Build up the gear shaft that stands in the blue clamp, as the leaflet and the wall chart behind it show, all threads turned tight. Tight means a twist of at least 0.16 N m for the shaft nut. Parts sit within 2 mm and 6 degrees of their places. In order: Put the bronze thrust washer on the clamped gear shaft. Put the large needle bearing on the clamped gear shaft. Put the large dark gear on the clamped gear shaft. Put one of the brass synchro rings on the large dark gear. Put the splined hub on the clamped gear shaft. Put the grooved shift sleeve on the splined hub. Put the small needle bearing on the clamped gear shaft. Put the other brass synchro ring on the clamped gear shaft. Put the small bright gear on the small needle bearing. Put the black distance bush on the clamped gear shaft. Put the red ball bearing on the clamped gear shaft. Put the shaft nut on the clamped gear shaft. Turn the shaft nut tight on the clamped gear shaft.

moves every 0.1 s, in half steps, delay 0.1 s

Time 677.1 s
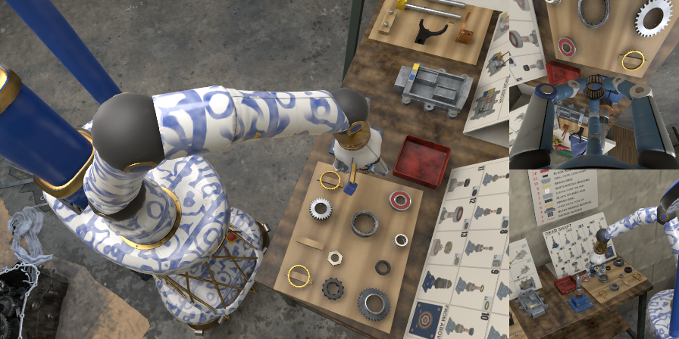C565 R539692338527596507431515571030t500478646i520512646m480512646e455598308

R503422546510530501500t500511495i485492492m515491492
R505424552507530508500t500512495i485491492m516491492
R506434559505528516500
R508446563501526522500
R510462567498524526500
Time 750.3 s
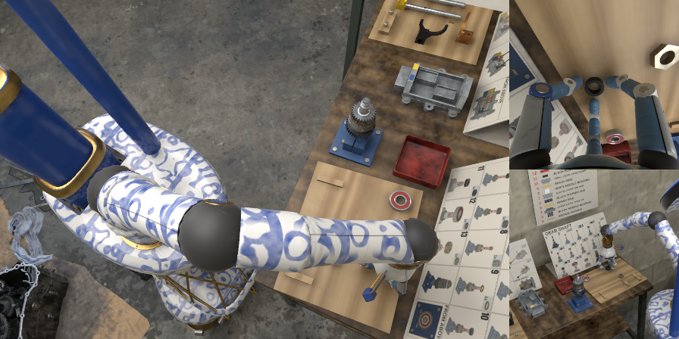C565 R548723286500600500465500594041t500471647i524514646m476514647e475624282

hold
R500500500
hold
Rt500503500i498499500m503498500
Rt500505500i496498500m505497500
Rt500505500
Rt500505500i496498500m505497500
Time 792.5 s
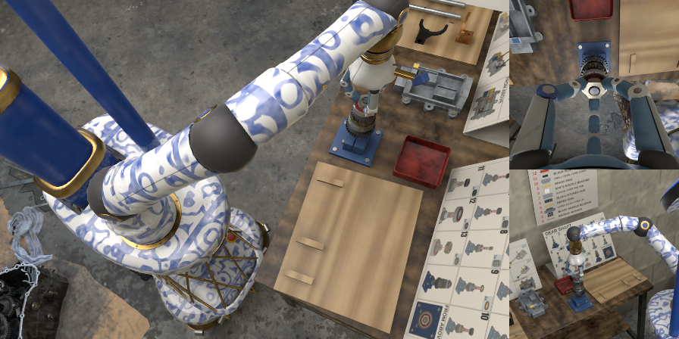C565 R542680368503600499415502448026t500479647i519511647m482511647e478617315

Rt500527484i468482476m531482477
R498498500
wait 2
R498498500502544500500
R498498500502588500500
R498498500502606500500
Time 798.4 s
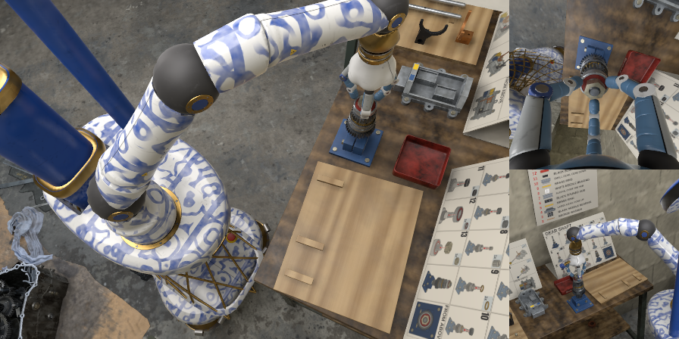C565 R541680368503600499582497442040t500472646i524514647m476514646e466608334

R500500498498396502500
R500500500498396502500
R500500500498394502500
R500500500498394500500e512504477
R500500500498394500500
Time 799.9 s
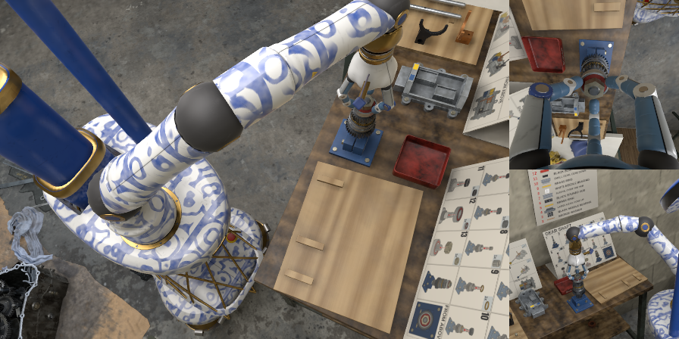C565 R542680368503600499431503572040t500472646i524514647m476514646e474613321

R498500500498396502500
R500500500498396502500
R500500500498396500500
R500498500498394500500
R500498498498400502500
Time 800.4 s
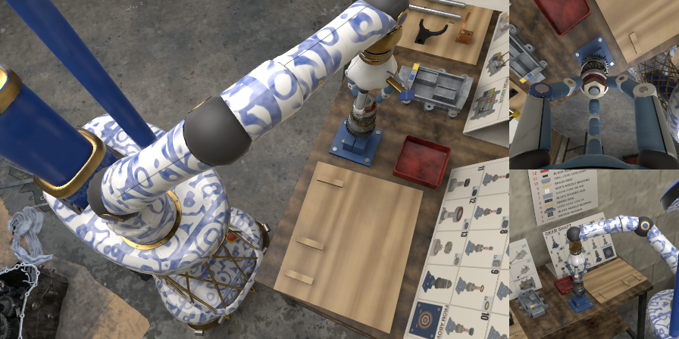C565 R542680368503600499402503483040t500472646i524514647m476514646e477615317

R500500498498438500500
R500500500
hold
R500500500500500500500t500502500i498498500m502499500
Rt500505500i496497500m503498500
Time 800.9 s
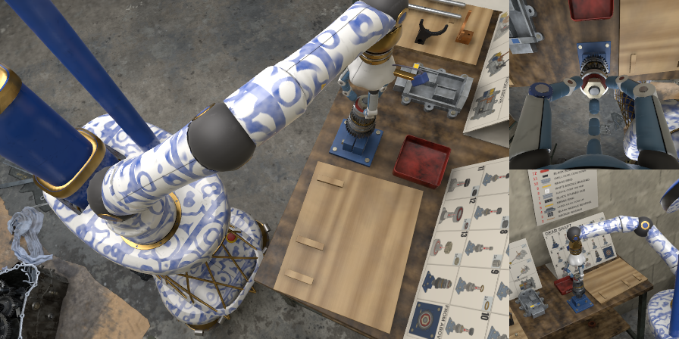C565 R542680368504600499415503448040t500472646i524514647m476514646e478617315

Rm503498500
Rt500505500i496498500m503498500
Rt500505500i496498500m504498500
Ri496498500
Rt500499500i498499500m504498500
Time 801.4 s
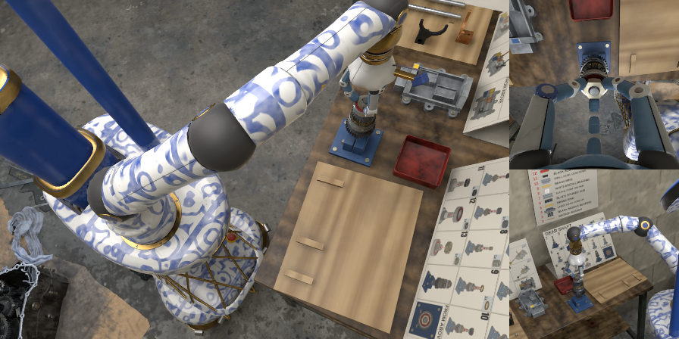C565 R542680368504600499415503448028t500478647i519511647m481511646e478617315

Rt500501499m500499500
Rt500512495i486492493m512493494
Rt500522489i474485484m524486485
Rt500528484i467481475m532482476
Rt500525487i470483479m528484481
Rt500519491i477486485m522487487
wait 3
R500498500502544500500e500500502
R500498500502586500500
R498498500502602500500t500520490i475485484m523486485
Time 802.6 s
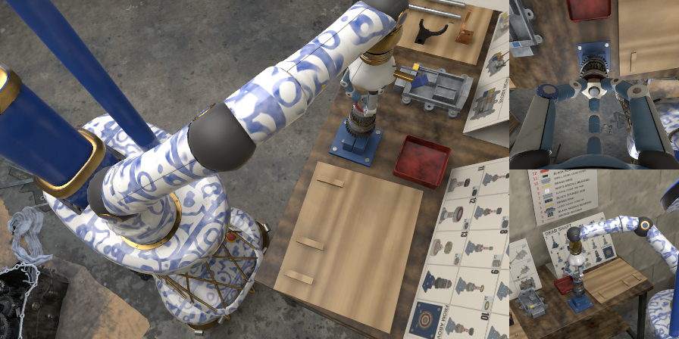C565 R542680368503600499409503459024t500480646i517510646m483510646e478617315

R498500500502604498500t500523488i472484481m526484482
R498500500502604498500t500525486i469482478m529483479
R500498500502606500500t500526485i468482476m530482478
R500498500504606500500
R500500500502604498500
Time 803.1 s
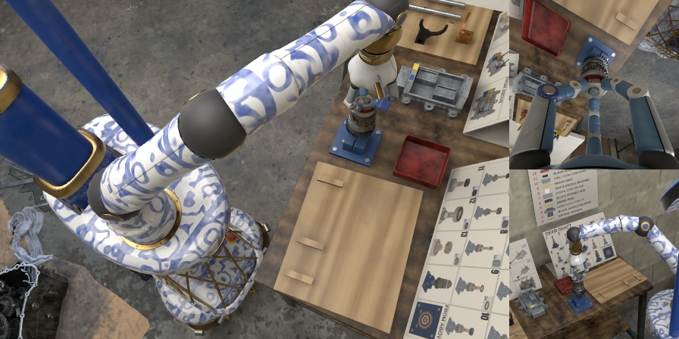C565 R542681368503600499414503551023t500480646i517510646m483510646e475614319

R498498500502604498500
R500498500502606498500
R500498500502604498500
R500500500502604498500
R500500500504606498500
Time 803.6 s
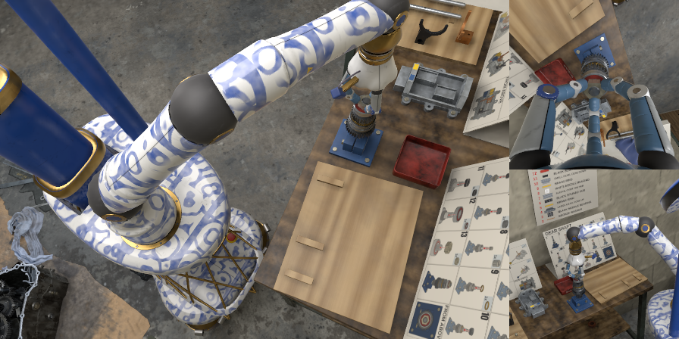C565 R542681368503600499494502600023t500481646i517510646m483510646e472611324

R500498500504606498500
R500498500502606498500
R500500500502604498500
R500498500502604498500
R500498500502604498500e493496510
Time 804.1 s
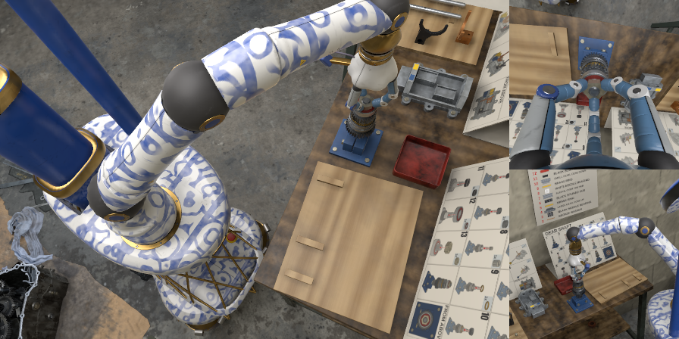C565 R542681368503600499580498560023t500481646i517510646m483510646e470609328

R500500500502604498500i469481477m531482477
R500500500502604498500
R500498500502604498500
R500498500502606498500
R500500500502606498500
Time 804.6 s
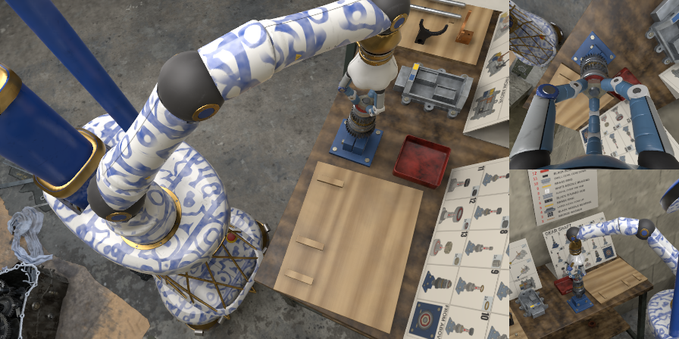C565 R541681368502600499595497469023t500481645i517510646m483510646e468609332

R500500500502604498500
R500500500500606498500
R500500500500606498500
R500500500502604498500
R500500498502604498500
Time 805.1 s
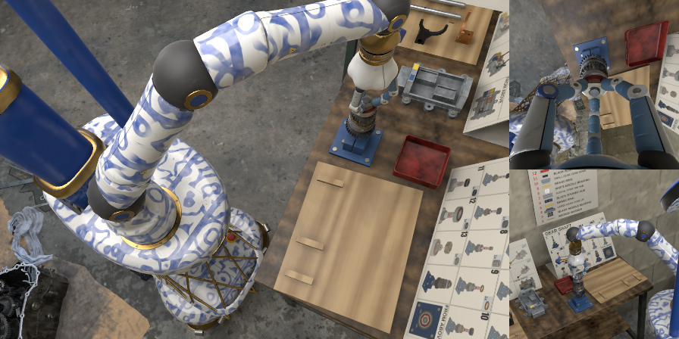C565 R542681368503600499527498404023t500481645i517510646m483511646e466608336

R500500500502602498500
R500500500500598498500t500519490i475485484m524485484
R498498500500562500500t500507497i491494496m509494496
Rt500499500i500501500m499500500
Rt500499500i500501500m499501500
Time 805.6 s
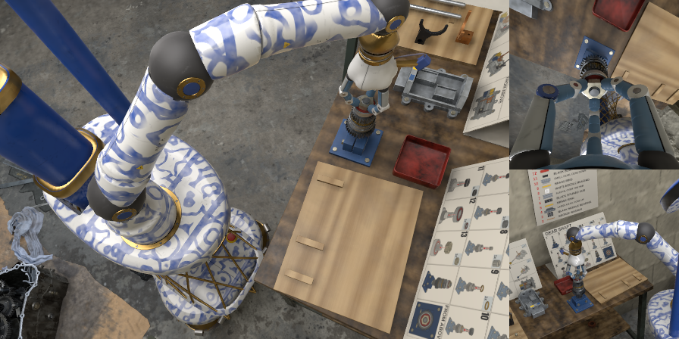C565 R542681368503600499446501416024t500480646i518510646m483511646e464608340

R500500500t500499500i501501500m498501500
R500500500500500500500t500499500m498501500
Rt500495500i504503499m496502500
Rt500494500i505503499m496502500
Rm496501500
Ri502501500
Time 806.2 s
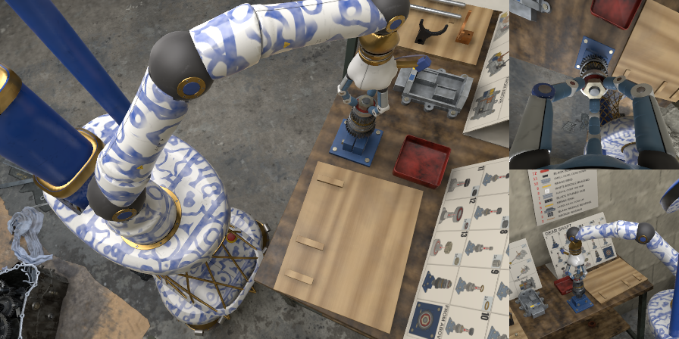C565 R541681368503600499445501417035t500474646i522513646m479513646e464608340

R500500498
hold
hold
hold
R500500500498460500500
R500500500498422500500
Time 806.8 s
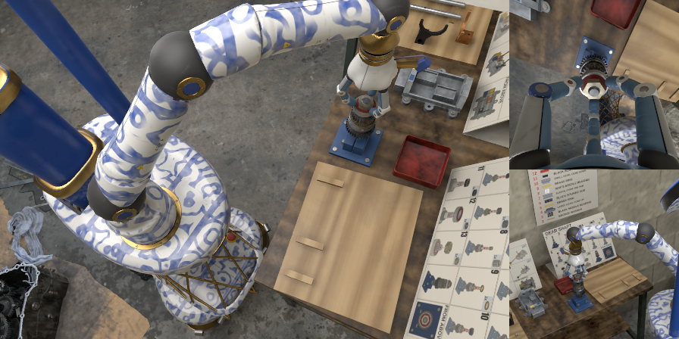C565 R542681368503600499447501415040t500472646i524514646m476514646e464608340

R500498500498406500500
R500498500498404502500
R500500500498404502500
R500500500500406502500
R498498500498406500500
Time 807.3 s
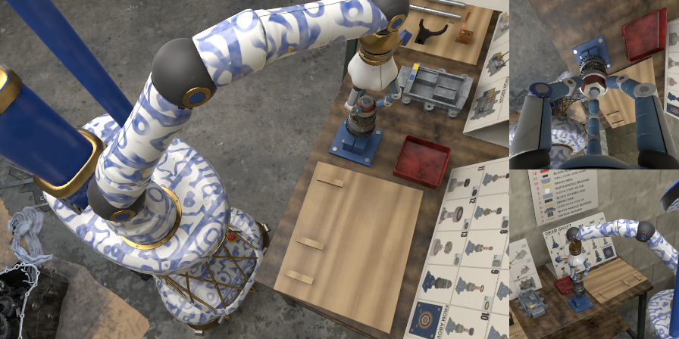C565 R542681368503600499532498405040t500472646i524514646m476513646e466608337

R498500500498406500500
R500500500498406502500
R502500498498404502500
R500500500498406502500
R498500500498410502500
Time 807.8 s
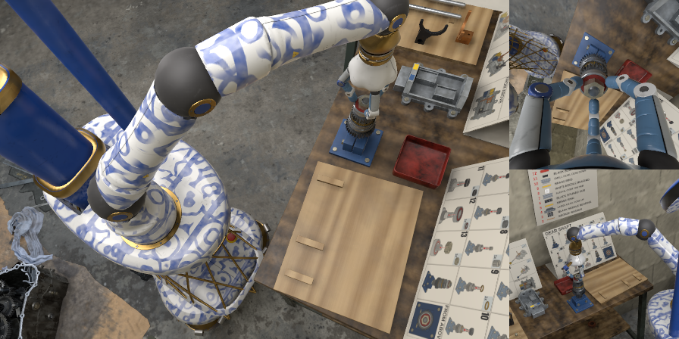C565 R542681368503600499593497464040t500472646i524514646m476513646e467608333

R500500500498444500500
R500500500500480500500
hold
Rt500502501i499499501m502499501
Rt500504501i497498501m503498501
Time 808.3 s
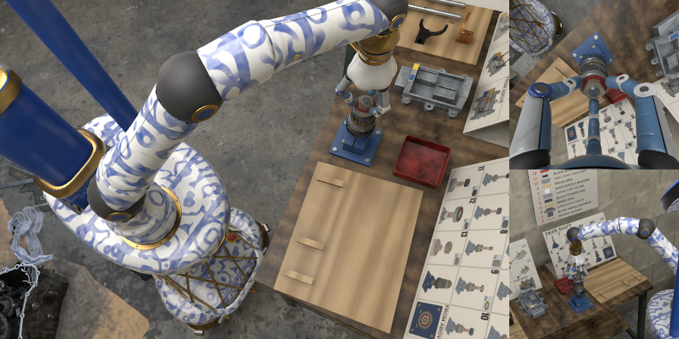C565 R542681368503600499600497497040t500472646i524514646m476513646e468608331

Rt500504500i496498500m504498500
Rt500506500i495497500m505497500
Rt500506500i495497500m505497500
Rt500505500i495498500m505498500
Rt500500499i495497500m500500499
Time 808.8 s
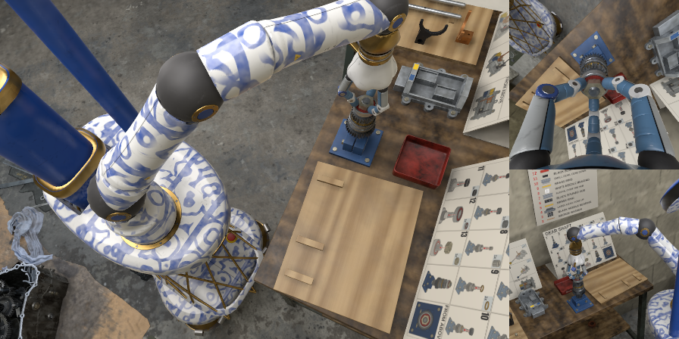C565 R541681368503600499600497497028t500478647i519511647m481511647e468608331

Rt500507497i492496496m509495496
Rt500517492i480488488m522487488
Rt500525487i471484480m531482479
Rt500520490i477487485m525485484
Ri477487485
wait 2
R500498500500532500500
R500498500502562500500
R500498500502574498500t500520490i475486484m526484483
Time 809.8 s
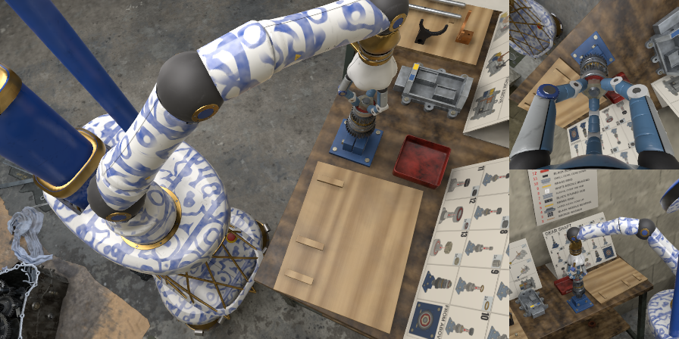C565 R541681368503600499599497488024t500481646i517510646m482510646e468609331

R500498500502576498500t500523488i472485481m529483480
R500498500502576498500t500525486i469483478m531481477
R500498500502576498500t500526485i468483476m532480475
R500498500502572498500t500524487i470485479m529481479
R500498500500564500500t500526485i466485476m530478476
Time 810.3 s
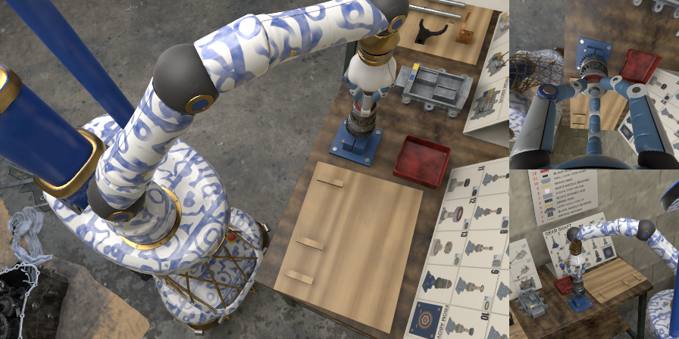C565 R541681368503600499569497427023t500481646i519508646m484512646e466608334

R502498500500552500500i465486475m528477477
R502498500500540498500i463488475m526476477
R502498500500530498500i463489475m526475477
R502498500500522498500
R502498500500518498500i462490475m524473477
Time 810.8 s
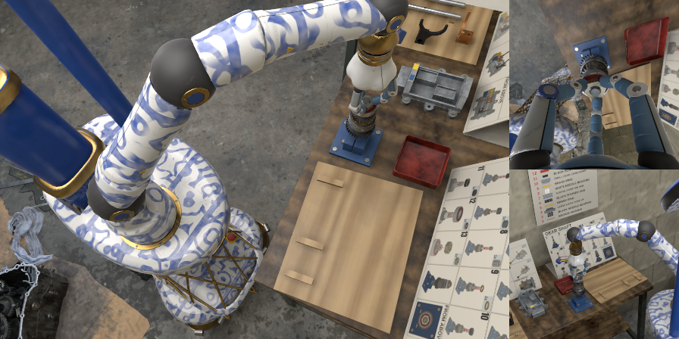C565 R541681368503600499531498405024t500481646i521506646m487514646e465608336

R504498500500514500500
R504498500500512500500i460492475m523471477
R504498498500510500500t501526485i460493475m523470477
Rm522468477
R504498498500504498500t501526485i459494474
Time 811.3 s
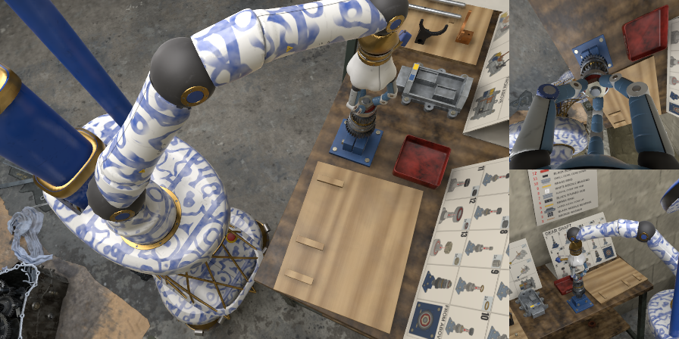C565 R541681368503600499521499402024t500481646i521505646m488515646e465608337

R502498498500504498500t501526485i459495474m522467476
hold
Rt501520490i466494481m519473482
Rt500507497i489497496m507492496
Rt500499500i500501500m499500500
Rt500499500i501501500m499500500
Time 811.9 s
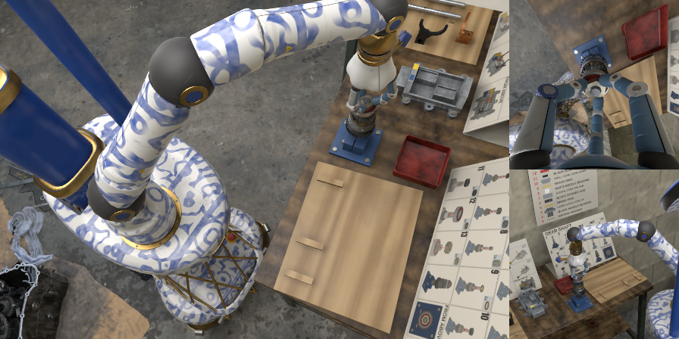C565 R541681368503600499520499402026t500480646i522504646m488516646e465608337

Rt500499500i501502500m498500500
Rt500499500i501502500m498500500
R502500500t500495500i504504500m493501500
Rt500491499i505507500m488502500
Rt500491499i503507500m490500500
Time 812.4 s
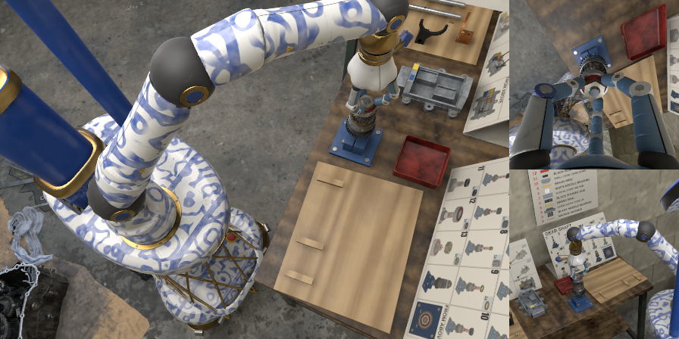C565 R542681368503600499519499402035t500475647i525508647m483517646e465608337

Rt500496500i501506500m492500501
R498496500m496498500
R498480500i500502500m498499500
R496462498502498496500
R486452493505492486500
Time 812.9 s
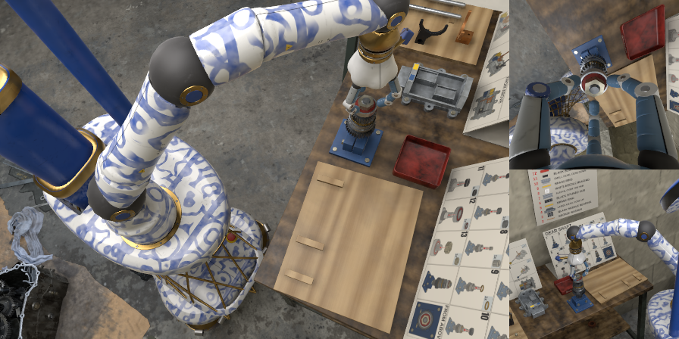C565 R541678368504600499519499402046t500469646i527515647m473516646e465607337

R475450488510486477500
R469450488510484471500
R467454486510482471500
R461454483506478474500
R455450481504476476500
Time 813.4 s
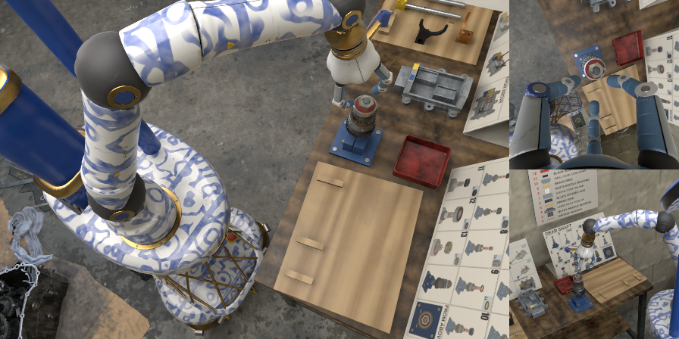C565 R535665365526596509532500405046t500469646i527515647m473516646e447594329

R453452481501478484500
R455460483499482492500
R475478488496490498500
hold
hold
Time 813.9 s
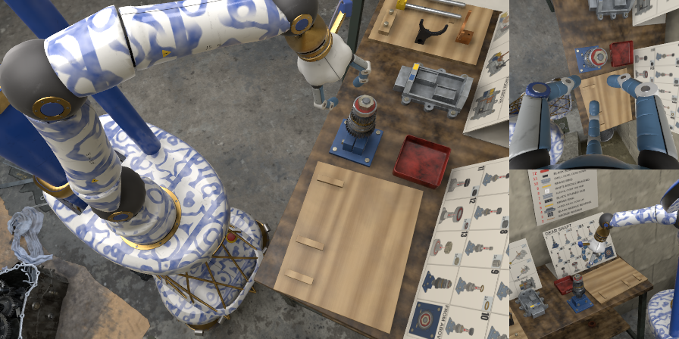C565 R525656361535593513546496412046t500469646i527515647m473516646e429588322

R500500500
hold
hold
hold
R500500500
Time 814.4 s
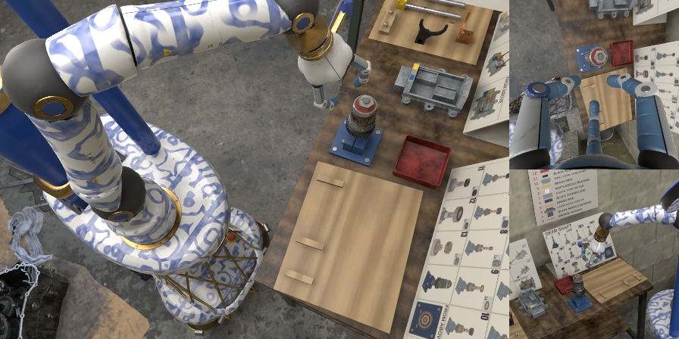C565 R525656361534593513546496411046t500469646i527515647m473516646e429588322

hold
hold
hold
hold
hold
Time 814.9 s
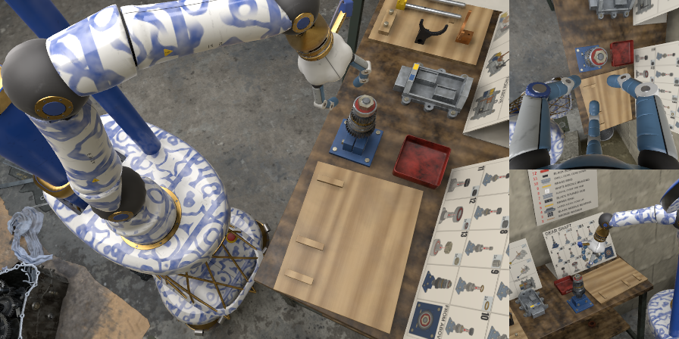C565 R525656361534593513546496411046t500469646i527515647m473516646e430588322

done
